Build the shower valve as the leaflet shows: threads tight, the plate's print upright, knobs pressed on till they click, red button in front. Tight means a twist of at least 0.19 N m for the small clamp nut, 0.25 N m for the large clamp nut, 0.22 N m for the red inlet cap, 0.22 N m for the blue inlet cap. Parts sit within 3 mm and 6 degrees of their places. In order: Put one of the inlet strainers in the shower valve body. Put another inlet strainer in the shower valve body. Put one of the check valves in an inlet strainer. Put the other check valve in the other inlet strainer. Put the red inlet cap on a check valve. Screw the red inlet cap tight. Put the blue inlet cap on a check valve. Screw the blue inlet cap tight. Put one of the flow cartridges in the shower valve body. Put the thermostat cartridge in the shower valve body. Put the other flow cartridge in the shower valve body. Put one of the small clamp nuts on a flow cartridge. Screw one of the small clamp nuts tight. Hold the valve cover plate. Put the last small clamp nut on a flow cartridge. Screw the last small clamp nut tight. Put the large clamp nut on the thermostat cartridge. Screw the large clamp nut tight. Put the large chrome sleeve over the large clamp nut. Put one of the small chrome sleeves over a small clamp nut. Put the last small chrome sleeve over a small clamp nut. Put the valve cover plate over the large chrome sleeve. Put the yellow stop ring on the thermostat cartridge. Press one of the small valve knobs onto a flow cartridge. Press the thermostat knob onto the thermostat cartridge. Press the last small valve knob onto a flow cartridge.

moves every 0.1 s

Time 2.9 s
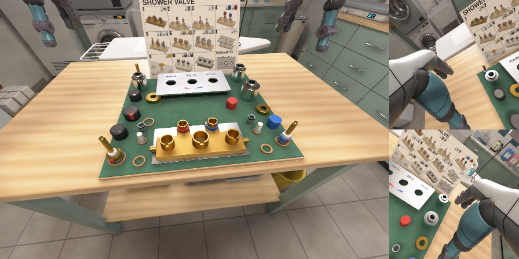C548 R563525349500600500483500599119t521487652i530630654m506630655e654474247 L420525353500600499517499401119t521514652i530370654m506370654e358549278 E490548

hold
R500497500 L500497500
R500491499e500491498 L500490499e499489498
R500483499e499482497 L500482499e500481496
R500476499501500500500e498476496 L500475498501500500500e502478498
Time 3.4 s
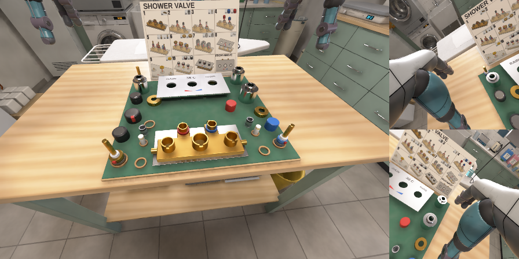C548 R562524350500600500483500599119t521487652i530630654m506630655e653475248 L420523353500600499517499401119t521514652i530370654m506370654e358549279 E490548

R500474499e498476496 L500475499e504479500
R500476500e498476497 L500476500e503479500
R500480500e498477498 L500479501e502480499
R500480500e498478498 L500480501e502481499
R500480500e499479498 L500481500e502481499
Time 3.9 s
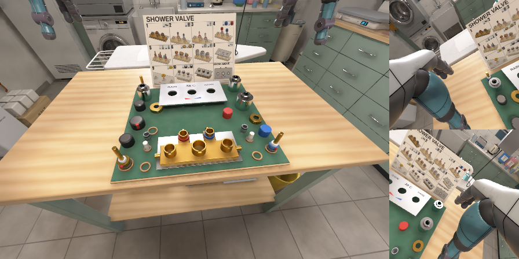C548 R562523352500600501483500599119t521487652i530630654m506630655e652473249 L419522356500600500517500401119t521514652i530370654m506370654e359549281 E490548

R500481500e499479499 L500481500e502481498
R500479501e498477499 L500479500e502480499
R500480501e498477499 L500480501e502481499
R500486501e499479500 L500487501e501484497
R500495501499500500500e499486501 Le500492497
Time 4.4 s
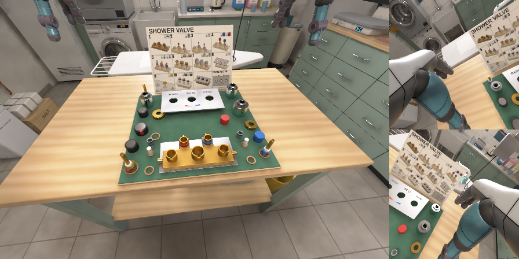C548 R561525355500600500483500599119t521487652i530630654m506630655e651473251 L419524359500600500517500401119t521514652i530370654m506370654e360550283 E490548

L500500501
L500502501499500500500
hold
hold
hold
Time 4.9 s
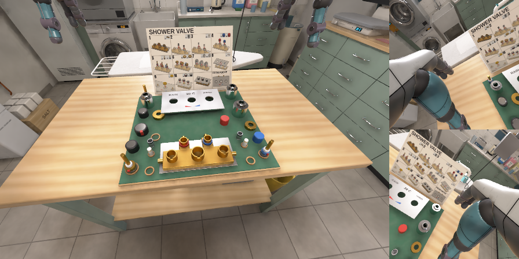C548 R561525356500600500483500599119t521487652i530630654m506630655e650472251 L419525359500600499517499401119t521514652i530370654m506370654e360550283 E490548

B496503499
B488508497
B477516495
R498497495 B467523493
B459528492
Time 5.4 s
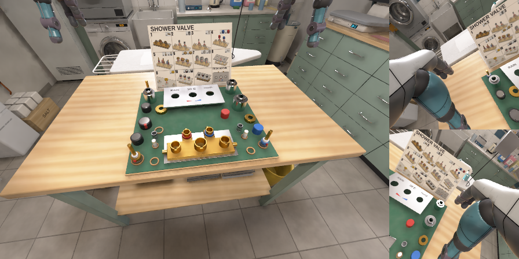C548 R561526356500600499483501599119t521487652i530630654m506630655e651472253 L419525359499600498517499401119t521514652i530370654m506370654e360550284 E490548

B454531491
B452533490
B453533489
B457530490
B463525492
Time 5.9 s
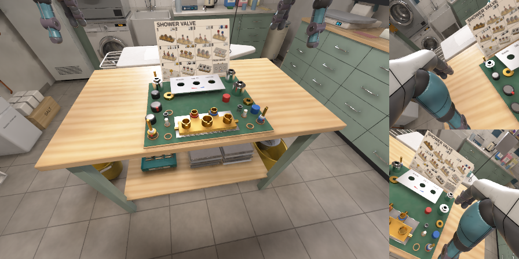C548 R561525356500600500483500599119t521487652i530630654m506630655e651472254 L419525359500600499517499401119t521514652i530370654m506370654e361550285 E490548

B471519494
B481513496
hold
hold
hold
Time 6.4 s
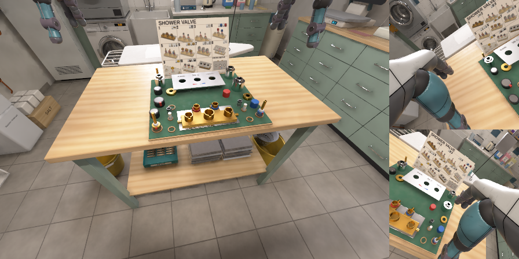C548 R561525356500600500483500599119t521487652i530630654m506630655e650472251 L419525359500600499517499401119t521514652i530370654m506370654e360550282 E490548

hold
hold
hold
hold
hold
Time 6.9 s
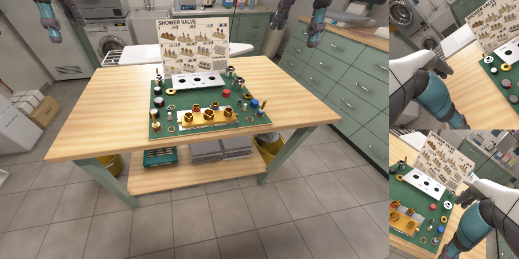C548 R561525356500600500483500599119t521487652i530630654m506630655e650472252 L419525359500600499517499401119t521514652i530370654m506370654e360550283 E490548

hold
hold
E500499
E500485
E500462
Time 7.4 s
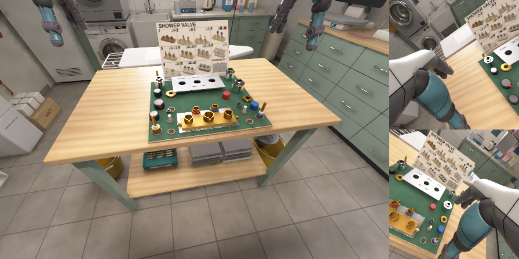C546 R561526355500600500483500599119t521487652i530630654m506630655e650472251 L419526359500600499517499401119t521514652i530370654m506370654e360551282 E490547

E500442
E500441
E500459
hold
hold
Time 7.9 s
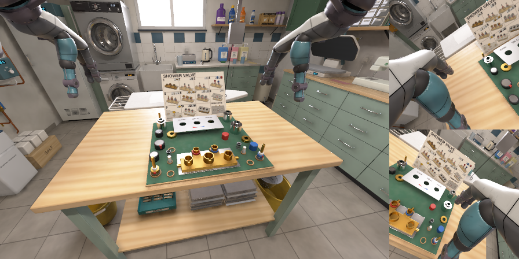C533 R561531353500600500483500599119t521487652i530630654m506630655e650477249 L419531356500600499517499401119t521514652i530370654m506370654e360556280 E490533

hold
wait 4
Ri498500500m500490500
Ri496500500m500463493
Ri493500499m501435468
Ri493500499m502438450
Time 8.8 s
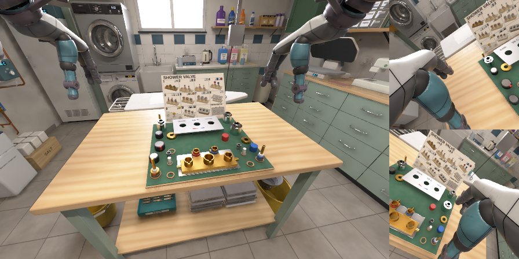C533 R561531353500600500483500599103t521486652i526629653m505591646e650477249 L419531356500600499517499401119t521514652i530370654m506370654e360556280 E490533

Rm504463448
Ri498500500
Rm500498488
Rm500499496
Rm500500498 L499502500t500498501i500502501m500502500
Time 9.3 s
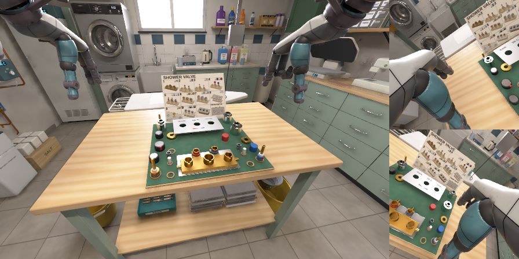C533 R561531353500600500483500599085t521486652i521629653m508555595e650477249 L419531356500600499517499401119t521514652i530370654m506370654e360556280 E490533

L493509499500501500500t500495501i500505501m500506500e489499487
L487517499500503500500t500492501i500508501m500509500e478496473
L479526498500505500500t500490501i500510500m500510500e468493458
L473533497501506499500t500489500i500510500m500511500e466494450
L470537497501506499500t500489500i500510500m500511500e471505452
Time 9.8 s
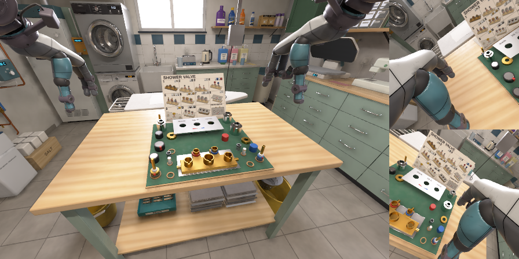C533 R561531353500600500483500599085t521486652i521629653m509555593e650478249 L411542356499600499511499401099t522502653i530383655m506382654e348554264 E490533

L470538498501506499500t500489500i500510500m500511500e479513459
L473537498500506499500t500497500i500502500m500501500e484515464
L476532498500505499500t500487500i500508500m500504500e488514469
L481524499501504499500t500499500i500501500e493514478
L487516499t500498500i500504500m500505500e496511486
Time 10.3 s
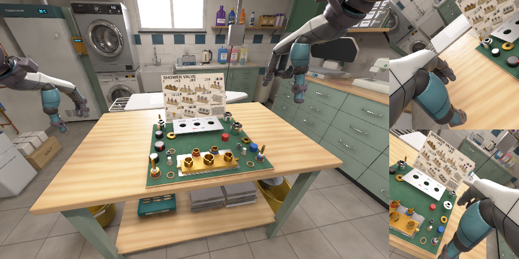C533 R561531353500600500483500599085t521486652i521629653m509555593e650478249 L397559355500600500500500400075t522488653i530394655m506391654e340561246 E490533

L494508499500501500500t500492500i500506500m500505500
Lt499500500i500501500m500501500
Lt500495500i500503500m500502500
Lt500505500i500497500m500499500
hold
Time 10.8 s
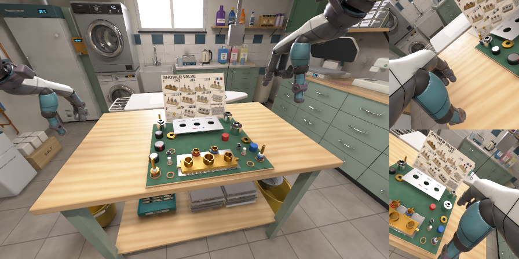C533 R561531353500600500483500599085t521486652i521629653m509555593e650477249 L395561355500600500500500400070t521486654i530397655m506395654e339562245 E490533

R500500500
R502500500
R505500501500501500500
R508500501500502501500
R509501501501502501500e504503495
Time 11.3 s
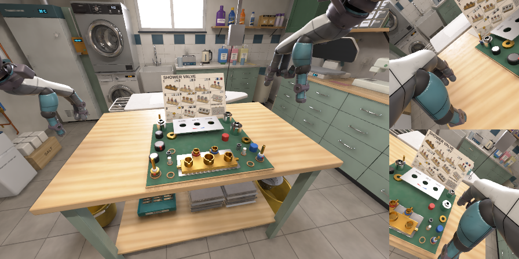C533 R563531353500600500484500599085t521486652i521629653m509555593e651479248 L396561355500600500500500400075t521489654i530395655m506394654e340562245 E490533

R511501501501502501500e504503493
R513501501500503501500 L500500500
R516502501500504501500
R518502502501504501500e507508491
R518502501501504502500e507508490
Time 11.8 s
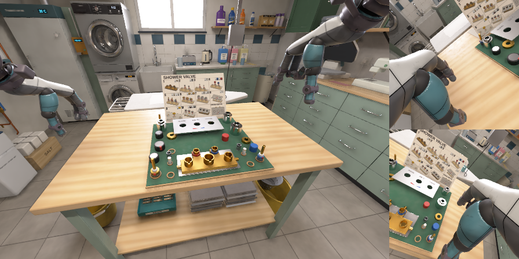C533 R571532354497600501490499600085t521486652i521629653m509555593e655482244 L396561355500600500500500400075t521489654i530395655m506394654e339562245 E490533

R519503501500504502500e508510491
R521504501500505502500e509512491
R522505501500505502500e509514491
R522506501500505502500e510515491
R523508501500505502500e510516490
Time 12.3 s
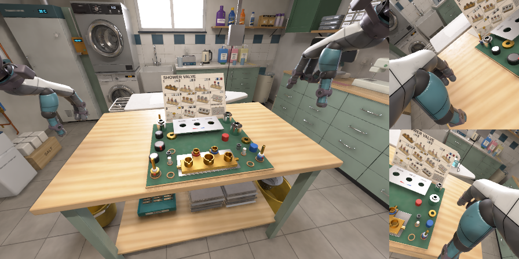C533 R582535354493600502499498600085t521486652i521629653m509555593e660490239 L396561355500600500500500400075t521489654i530395655m506394654e339562245 E490533

R523509501500505502500e510518491
R522511501500505502500e510519492
R521512502500505503500e509520493
R520514502500505503500
R518515502499505503500
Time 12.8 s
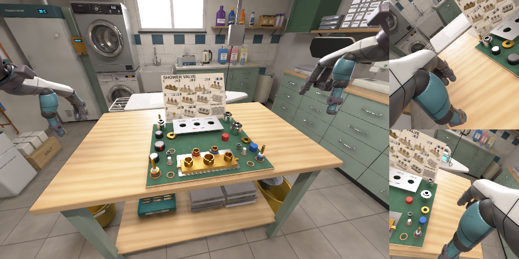C533 R593541355487599503508498600085t521486652i521629653m509555593e666502235 L396561355500600500500500400075t521489654i530395655m506394654e339562245 E490533

R516516502499504503500e508523498
R514518502499504503500e509527499
R512519503499504503500e508528501
R509520504499503503500e506526503
R506521505499502503500e505525504
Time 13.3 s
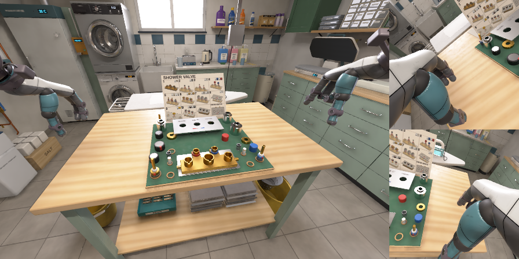C533 R600551357480598502515501599085t521486652i521629653m509555593e670516234 L396561355500600500500500400075t521489654i530395655m506394654e339562245 E490533

R503521506499502503500e504526507
R500521506498502503500e504528509
R498522507498502503500e502526512
R495522508499501503500e501527513
R491520509499500502500e500524515
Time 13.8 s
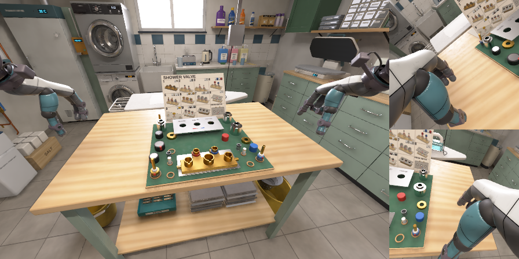C533 R600562360474596500518505598085t521486652i521629653m509555593e672530239 L396561355500600500500500400075t521489654i530395655m506394654e339562245 E490533

R488519509498500501500e499523519
R486520510498499501500e498521519
R483518511499499501500
R482517510499499501500
R480515510499498500500e494515521 Le500500501
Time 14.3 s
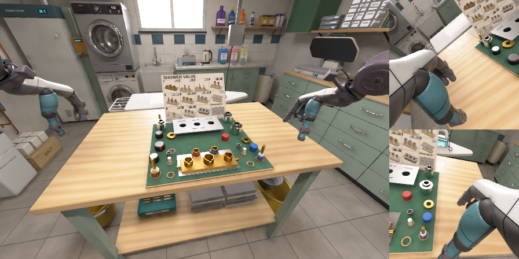C533 R591572366471596497517508598085t521486652i521629653m509555593e670542250 L396561355500600500500500400075t521489654i530395655m506394654e339562245 E490533

R478513510e494511523
R474512512500497499500e492510527
R472513512500496498500e490509529
R474511511500497498500e490506526
R476508509500498498500e491504523
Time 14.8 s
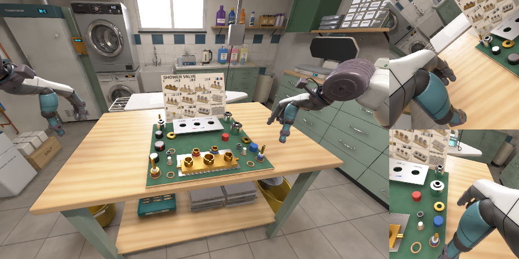C533 R579579371474596495512509599085t521486652i521629653m509555593e666547262 L396561355500600500500500400075t521489654i530395655m506394654e340562245 E490533

R477506508500497497500e490502524
R478505508500497497500e489499524
R478504509501498497500e491497520
R478503508501498496500e490496521
R480502507501497496500e490494520
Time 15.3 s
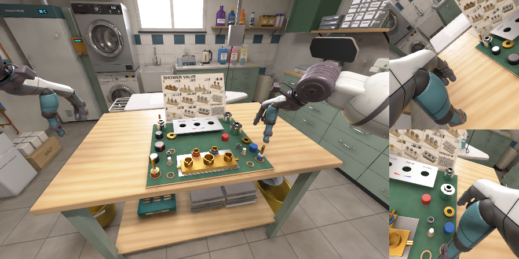C533 R567582376480598494508508599085t521486652i521629653m509555593e660546275 L396561355500600500500500400075t521489654i530395655m506394654e339562245 E490533

R481502506501497496500e490494518
R482500506502498496500e490492517
R484500506502498496500e490491516
R485500505501498496500e490493516
R487498505502498496500e492491513
